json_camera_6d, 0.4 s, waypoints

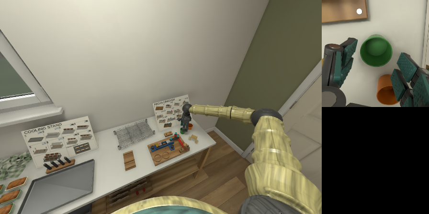R 227 198 1049, 0 81 59, -3 -59 81, 67. Base. Camera 862, 0 -80 -60
{"arm": {"position": [0.227, 0.198, 1.049], "rotation": [-1.000, 0.018, -0.023, -0.029, -0.592, 0.806], "gripper": 0.067}, "base": [0.000, 0.000, 0.000]}

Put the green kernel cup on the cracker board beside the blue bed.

{"arm": {"position": [0.220, 0.223, 1.067], "rotation": [-1.000, 0.019, -0.023, -0.030, -0.594, 0.804], "gripper": 0.067}, "base": [0.000, 0.000, 0.000]}
